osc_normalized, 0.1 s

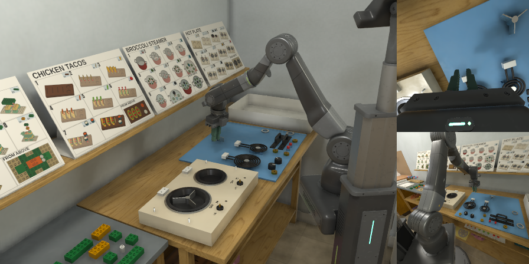R 405 462 115, 7 8 -99, 69 -72 -1, 16. Base. Camera -1191 588 830, 92 -3 -39, -4 -100 -3

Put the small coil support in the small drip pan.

[0.168, -0.046, 0.006, 0.006, -0.008, 0.019, 0.71, 0.000, 0.000, 0.000]
